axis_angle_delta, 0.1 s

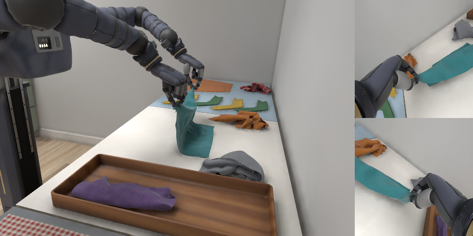R 564 20 161, 8 10 -99, 99 9 9, 0, tips 15 40 123, 17 55 124, 7 45 63, -10 43 56, -22 42 51. L 564 273 162, 10 -9 -99, -100 0 -10, 0, tips 16 -40 123, 17 -55 124, 7 -45 63, -10 -43 56, -22 -42 51. Base. Camera 781 -744 401, -25 91 -34, 96 28 4

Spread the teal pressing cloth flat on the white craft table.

right position: -3.1 0.0 -1.9; rotation: -0.20 0.98 0.00 1.6; thumb: 0.3 1.4 -0.5; index: 0.2 -1.2 -0.4; middle: 0.0 0.0 0.0; ring: 0.0 0.0 0.0; little: 0.1 -0.1 0.1
left position: -3.0 0.1 -1.9; rotation: -0.20 0.98 0.00 1.6; thumb: 0.1 -1.2 -0.4; index: 0.2 1.3 -0.5; middle: 0.0 0.0 0.0; ring: 0.0 0.0 0.0; little: 0.0 0.0 0.0
base: 0.0 0.0 0.0
